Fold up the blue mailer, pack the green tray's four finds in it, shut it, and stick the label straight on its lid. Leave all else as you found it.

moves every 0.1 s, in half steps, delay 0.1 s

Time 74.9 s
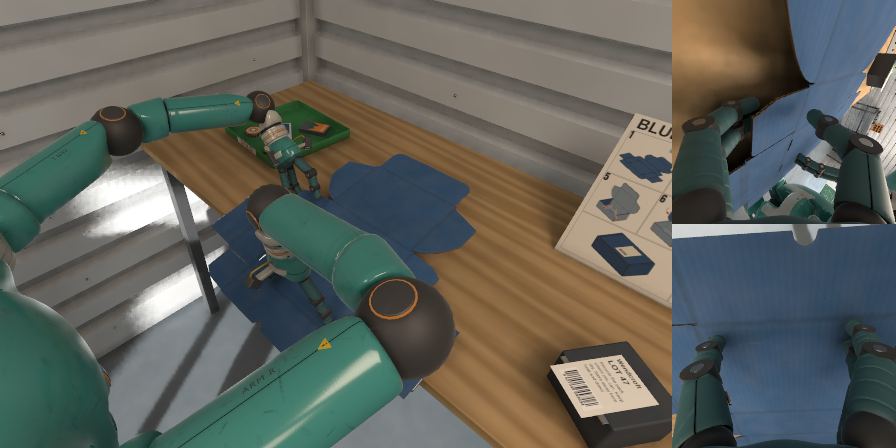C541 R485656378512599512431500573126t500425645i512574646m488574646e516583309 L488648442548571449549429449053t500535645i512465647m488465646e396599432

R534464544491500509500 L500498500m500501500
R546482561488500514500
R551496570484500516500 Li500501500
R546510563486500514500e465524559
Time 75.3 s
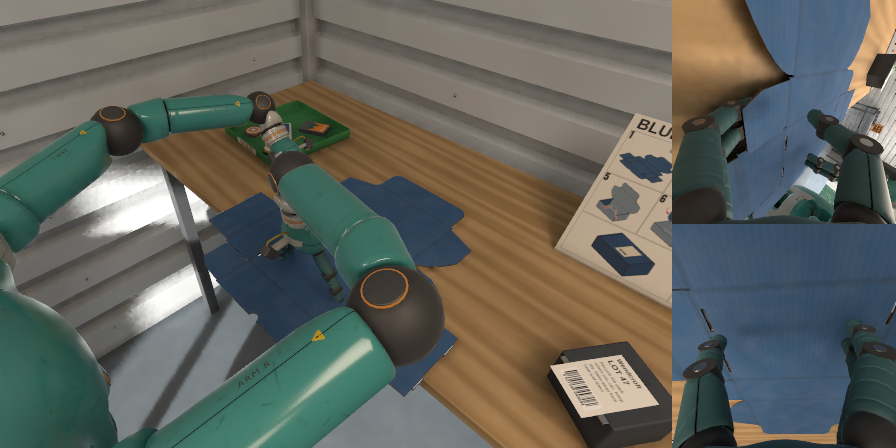C541 R493648388504600504431500573126t500425646i512574646m488574646e512586317 L488648442549571449549429449053t500535645i512465647m488465646e396599432

R534524544491500509500t500499499e472526548
R521532526497500504500e486530530
R509538511e496524515
R502530504
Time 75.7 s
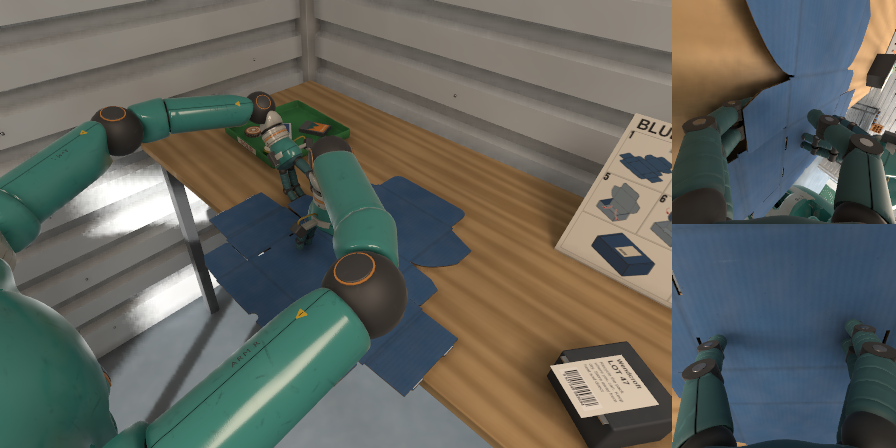C541 R499653396497600497431500572126t500425645i512574646m488574646e508590323 L488648442549571449549429449053t500535645i512465647m488465647e396599432

R500518500
Rt500502501
hold
Rt500503502
hold
Rt500504502 Lm500501500
R502516498 L502500502
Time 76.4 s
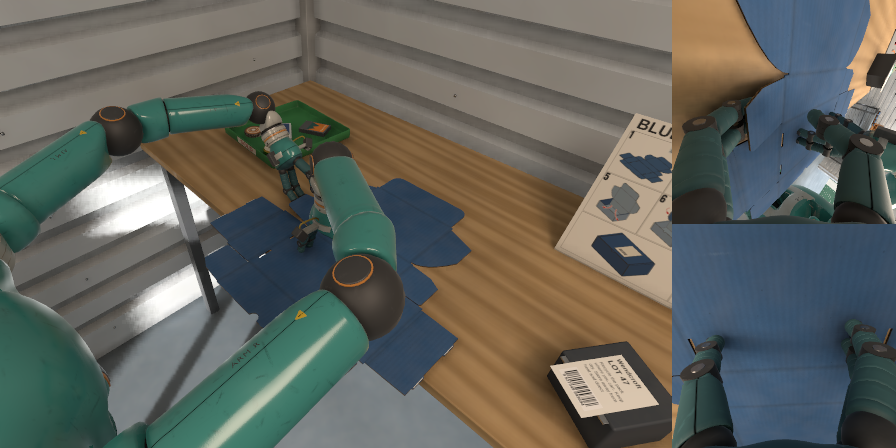C541 R499655396498600498431500572126t500424645i512574646m488574646e508591324 L488648442549571449549429449053t500535645i512465647m488465647e396599432

hold
hold
Rt500504502m500499501 L509488495511500511500t500499500
L516476486521500520500t500495499i500504499m500504499
L520472481525500523500t500488498i500509499m500509499
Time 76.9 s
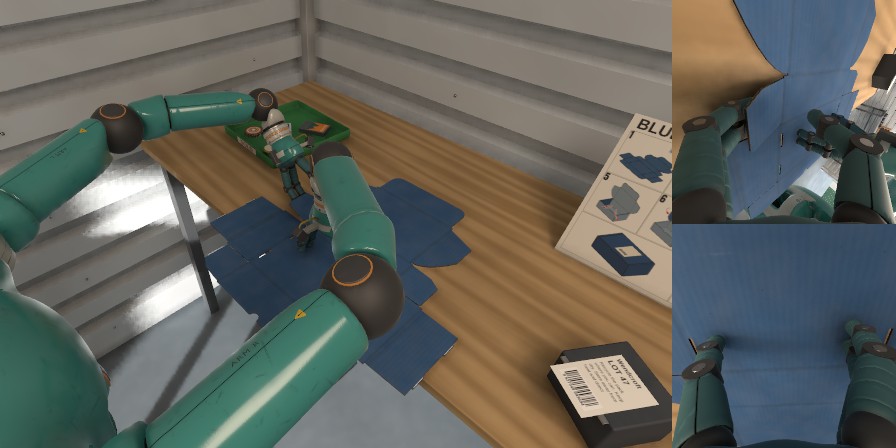C541 R499655396498600498431500572126t500424645i512574646m488574647e508591324 L490646441543578454553437444052t500534645i512465647m488465647e399595431

Rt500505501 L522478481525500525500t500487497i500510498m500510498
L523482477525500525500t500485496i500513498m500513498
L527484474525500525500t500492498i500508498m500508498
Rt500505502 L529488474527500525500t500496500i500507499m500507499
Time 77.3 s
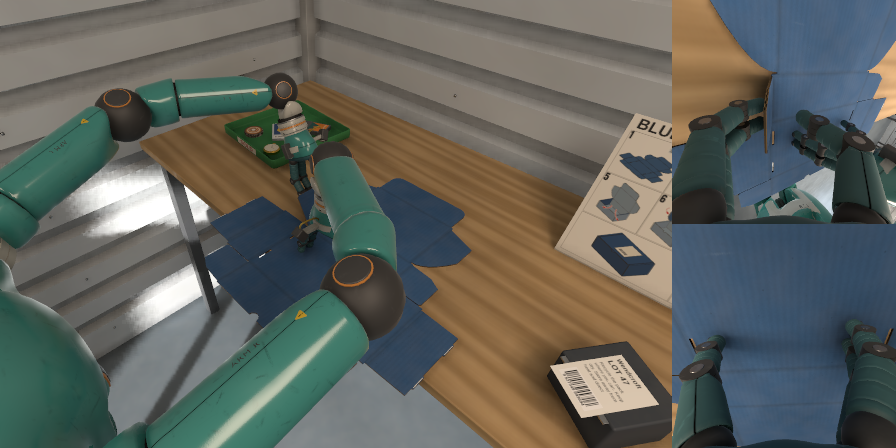C541 R499655396498600498431500573126t500424645i512575646m488575647e508591324 L494642436528592471563460434025t500518642i512476645m488476645e409586424

Ri500499501m500498501 L531496472527500525500t500507504i500497502m500497502
L534504467525500525500t500504503i500498502m500498502
L538512463523500523500t500499500i500501500m500501500
Rt500505503m500497501 L538524465523500523500t500490497i500509498m500509498
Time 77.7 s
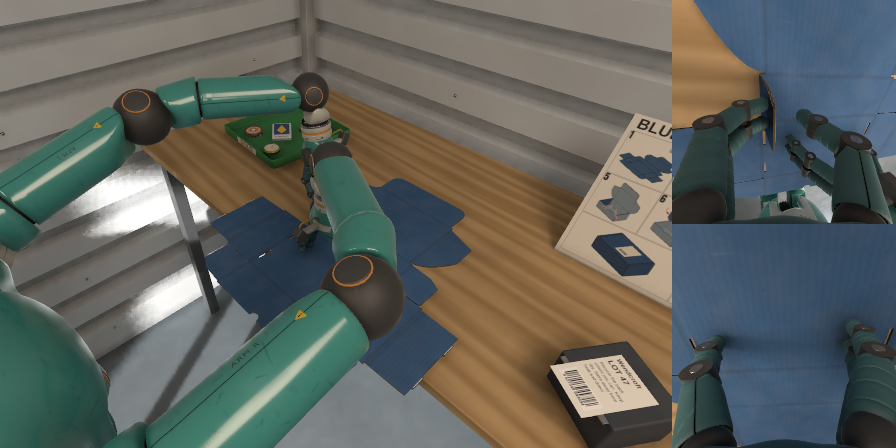C541 R499655396498600498431500573126t500424645i512575647m488575647e508591324 L501642429510599489568485428030t500522644i512475646m488475646e423584412

Ri500498500m500497500 L531528472521500520500t500487495i500512497m500512497
L504506498502500502500t500494498i500507498m500507498
Rt500506502 L475480527484500484500t500507502i500497501m500497501
L459476543475500475500t500517504i500489502m500488502
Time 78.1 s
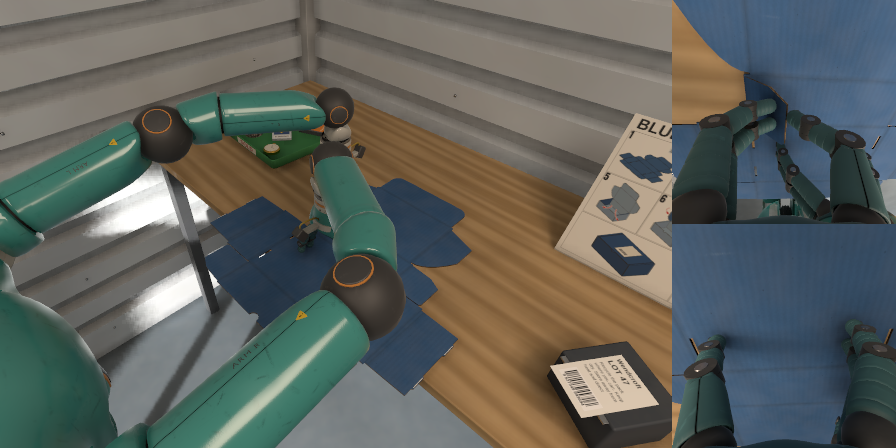C541 R499655396499600498431501573126t500424646i512574646m488574646e508591324 L503644427505600494569492428011t500512641i512484644m488484644e430586406

Ri500498501m500497501 L458486538472500473500t500513504i500492503m500492503e415486573
L447490511477500479500t500510502i500493501m500493501e399476565
L433486482486500486500
Rm500497502 L434490458497498490500
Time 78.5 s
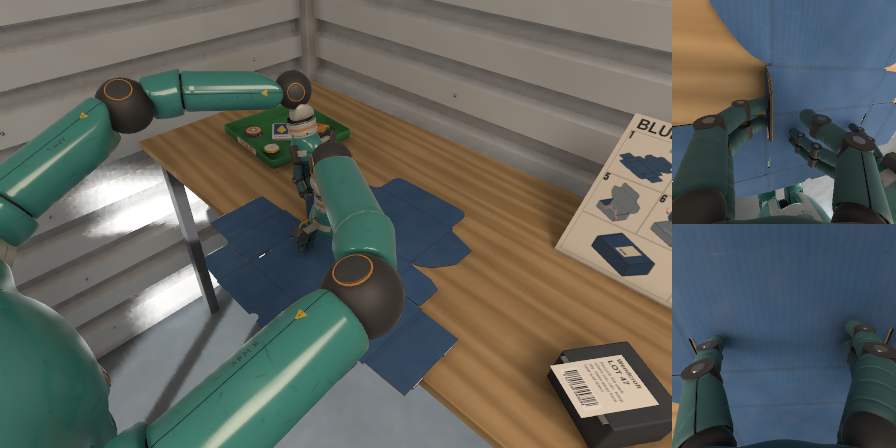C541 R499655396499600498431501573126t500424645i512574646m488574646e508591324 L492640431522595478565469431036t500527645i512474647m488474646e410581421

L446498436509498491500m500499500
L456508421517498492500
Rt500507503 L460514408523498493500
L463518398529496492500
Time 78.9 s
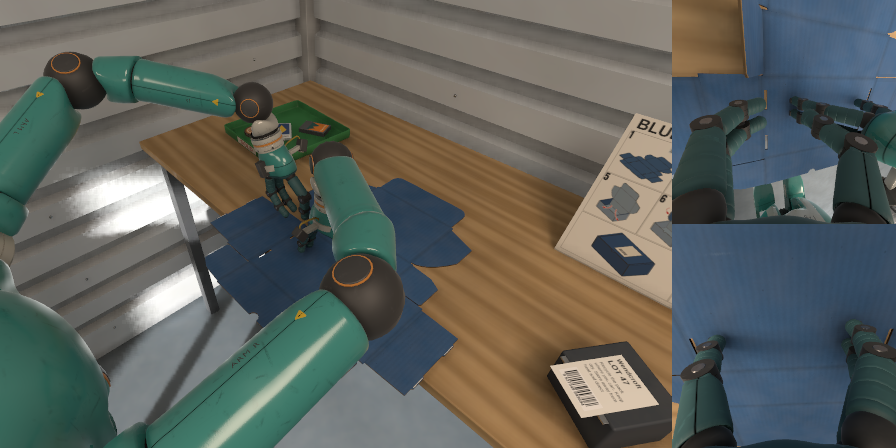C541 R499655396498600498431500573126t500424645i512574646m488575646e508591324 L480640414530595489564471429039t500529645i512473646m488473646e388570427

Rm500496502 L465518396531496492500e494460481
Ri500498501 L465520396531496494500e514482486
L467520397531494492500e536492485
L467518397531494490500e559496476
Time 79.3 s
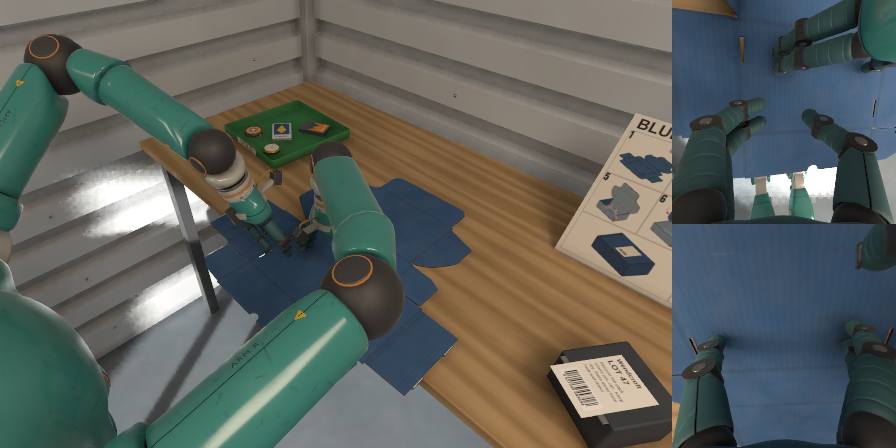C541 R499655396498600498431500573126t500425646i512574647m488574647e508591324 L472644392536592513565485426039t500529645i512473646m488473646e391564423

L467516399531494492500e584492459
L467518401531494492500e605488436
Rt500507502 L469518399531494490500e621498418
L468528405529496490500
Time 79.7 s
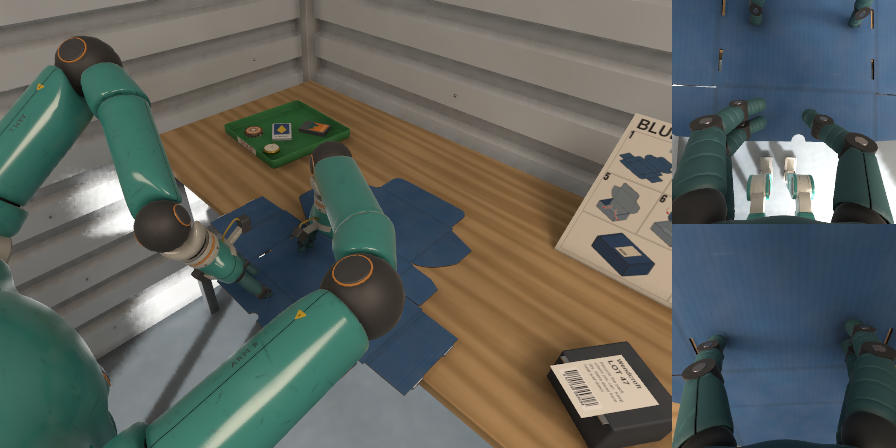C541 R499655396498600498431500573126t500425645i512574647m488574647e508591324 L464647370541584536568498426039t500529645i512472646m488473646e412563410

L464552424520496495500
Ri500497501 L467562448508498499500
Rm500495501 L483540476502498500500
L495514495
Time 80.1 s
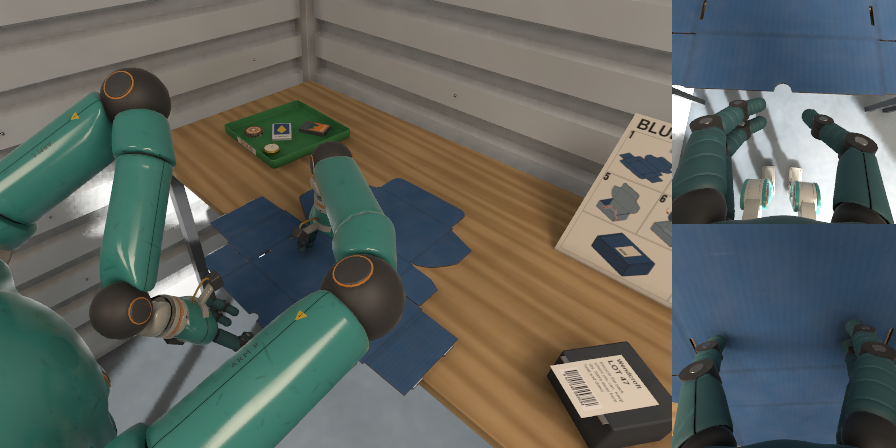C541 R499655396498600498431500573126t500425645i512574647m488574647e508591324 L457657358543578545569504428039t500529645i512472646m488473646e430569394

hold
Rt500508503
L505506505
L516524518
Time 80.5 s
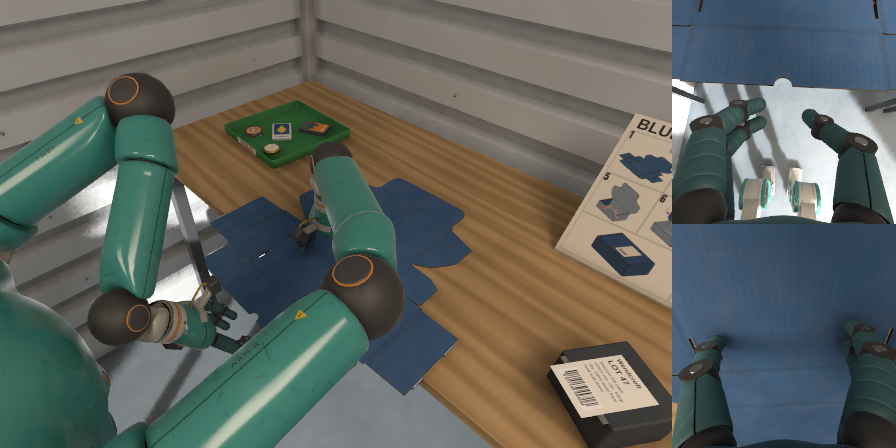C541 R499655396498600498431500573126t500424645i512574647m488574646e508591324 L457658358543579545569503428039t500529645i512472646m488473646e430569394

Rm500495502 L528538529
Rt500508504 L530542530500502500500e502524516
Rt500509504 L525528525
L516490514498500500500
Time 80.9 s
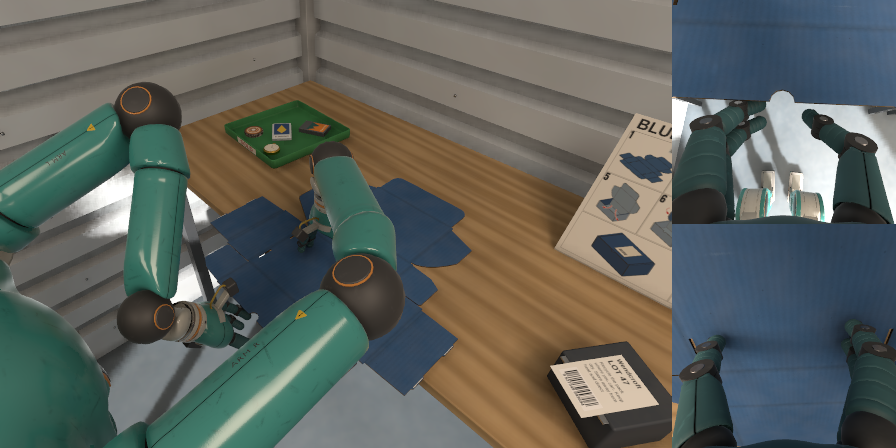C541 R499655396498600498431500573126t500424645i512574647m488574646e508591324 L463665364543579544568504427039t500529645i512472646m488473646e431574398

L509458507
Rm500495502 L511444511498500500500
Rm500495503 L518446518496500501500
L525448523494500499500
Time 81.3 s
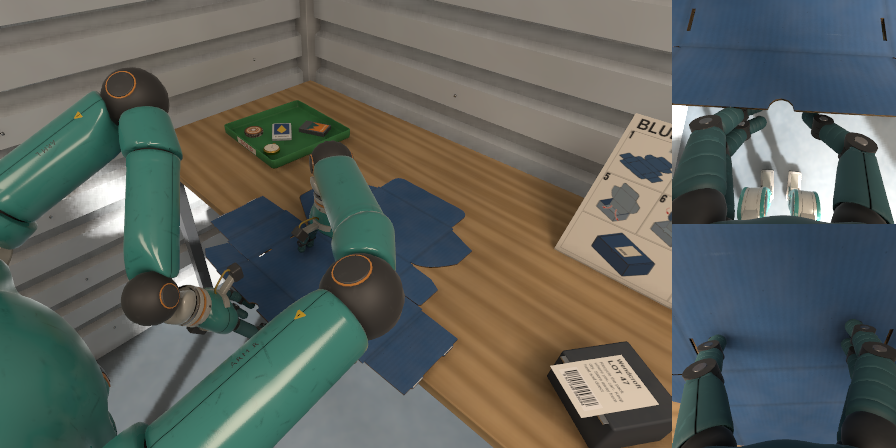C541 R499655396499600498431501573126t500425646i512574646m488574646e508591324 L465657365542580543569502428039t500529645i512472646m488473646e426569401

L528452527490502497500e448472535
L530454528487502496500
L530456532483502496500
L533462536481502496500
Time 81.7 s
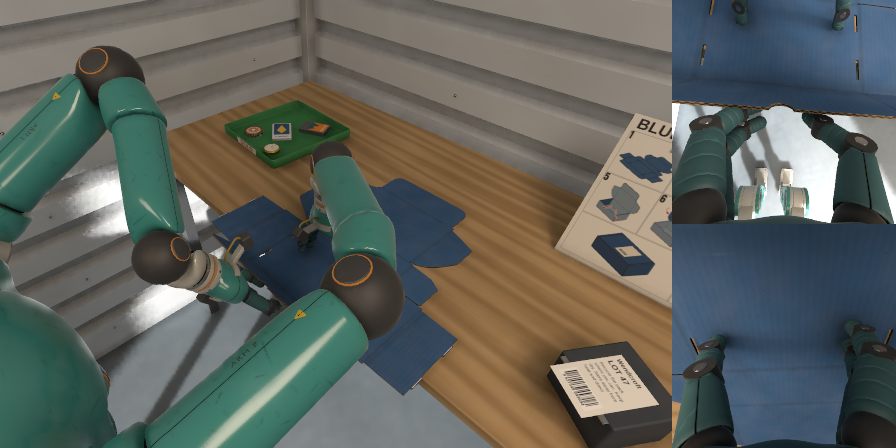C541 R499655396499600498431500573126t500425646i512574647m488574647e508591324 L470647370544582536569495428039t500529645i512472646m488473646e416564408

L537470538483502496500i500500501
Rt500508502 L542480541483502496500
Rm500495501 L544492543484502498500
Rt500507502 L542508543486504500500e479522525
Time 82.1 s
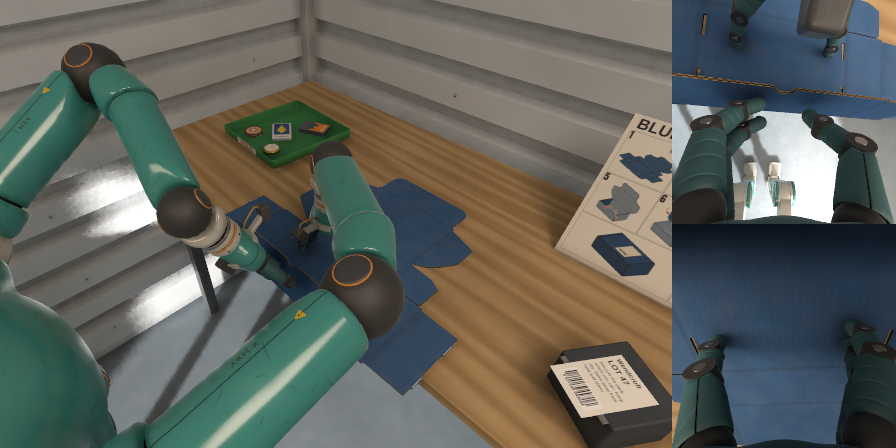C541 R499655396499600498432501573126t500425645i512574647m488574647e508591324 L479642379546586523568482429039t500529645i512472647m488473646e404567418

L537516538490504501500e490518515
L523512523494502501500
L499504504496502499500i500499500
L465496482487506496500
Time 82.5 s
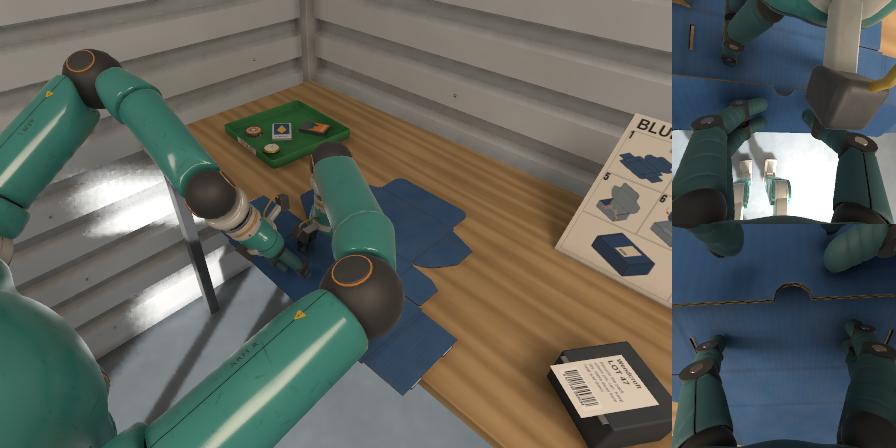C541 R499655396499600498431500573126t500425645i512574647m488574646e508591324 L483644383546587518567479429039t500529645i512474646m488473646e403569420

Rt500507503 L436492472479510495500t500502500i500495501m500498500
L427488483473510493500i500494501
Rm500495502 L431490499469510494500i500493501
L439492514467510496500
